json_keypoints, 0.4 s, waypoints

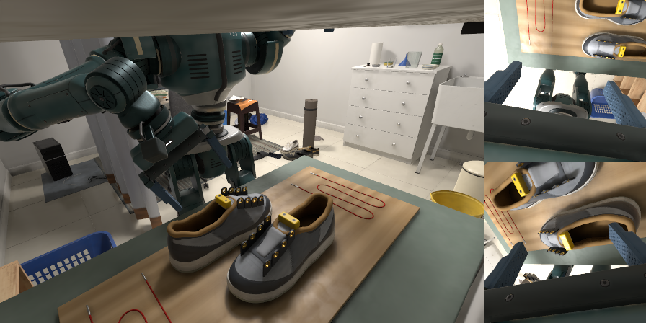R 453 -221 213, 6 45 -89, -3 -89 -45, 110. L 408 84 462, 0 0 -100, 0 -100 0, 110. Base. Camera 832 -354 447, -77 46 -45, 53 85 -6
{"right": {"points": [445.2, -275.3, 319.9, 454.5, -163.2, 242.7, 451.0, -278.9, 183.6]}, "left": {"points": [408.0, 83.7, 581.9, 408.2, 18.8, 461.8, 408.0, 148.8, 461.9]}, "base": [0.0, 0.0, 0.000]}

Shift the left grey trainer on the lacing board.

{"right": {"points": [484.0, -86.0, 351.8, 503.3, -13.2, 238.0, 519.5, -142.0, 232.5]}, "left": {"points": [407.9, 84.0, 581.7, 408.0, 18.9, 461.8, 407.8, 148.9, 461.7]}, "base": [-0.3, -0.1, 0.000]}
